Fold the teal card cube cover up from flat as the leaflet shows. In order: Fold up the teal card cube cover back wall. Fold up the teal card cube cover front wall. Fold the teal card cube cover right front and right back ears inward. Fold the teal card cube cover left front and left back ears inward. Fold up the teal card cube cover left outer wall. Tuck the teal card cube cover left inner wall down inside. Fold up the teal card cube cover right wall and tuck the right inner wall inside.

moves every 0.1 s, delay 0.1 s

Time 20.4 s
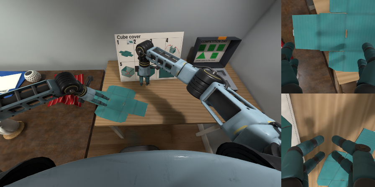C558 R506632355501599486508486401013t519485631i519515631m481515631r481485631e558575307 L434632324506597523596500473112t519571628i519429628m481429628r481571628e379563257 E496558

hold
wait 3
R502499498
hold
hold
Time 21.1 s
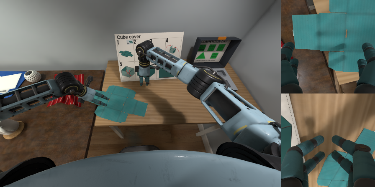C558 R506632355501599486508486401013t519485631i519515631m481515631r481485631e558575307 L434633324506597523596500473112t519571628i519429628m481429628r481571628e379563257 E496558

hold
hold
L503508502
L504518504
L505526506
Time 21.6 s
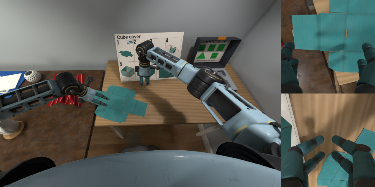C558 R506632355501599486508486401013t519485631i519515631m481515631r481485631e558575307 L434634324506597523596500473112t519571628i519429628m481429628r481571628e379563257 E496558

L505528506
L504526505
L502522503
L502517501
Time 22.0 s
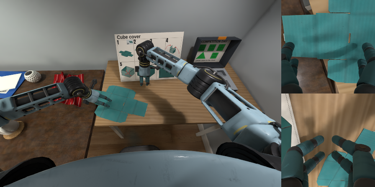C558 R506632355501599486508486401013t519485631i519515631m481515631r481485631e558575307 L435642326506597523596500473112t519571628i519429628m481429628r481571628e381567260 E496558

L501512500
L501508500
hold
hold
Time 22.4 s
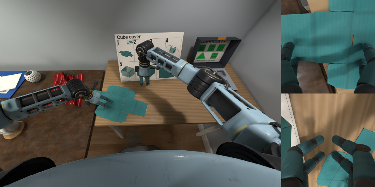C558 R506632355501599486508486401013t519485631i519515631m481515631r481485631e558575307 L435646327507597523596500473112t519571628i519429628m481429628r481572628e382569261 E496558

hold
Lr500498501
hold
L503503498501499502500r500498502
L512503496499497503500r500497502
